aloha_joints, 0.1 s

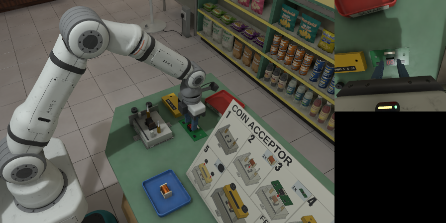R joints 2 34 100 0 46 -1, 609 -21 32, 1 0 -100, -2 -100 0, 36. Torso joints 422. Base. Camera 195 -640 807, 33 64 -69, 87 -49 -4
[0.037, 0.589, 1.745, -0.001, 0.799, -0.016, 0.33, 0.422, 0.000, 0.000, 0.000]

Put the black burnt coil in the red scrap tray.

[0.036, 0.524, 1.720, -0.001, 0.889, -0.014, 0.33, 0.422, 0.000, 0.000, 0.000]
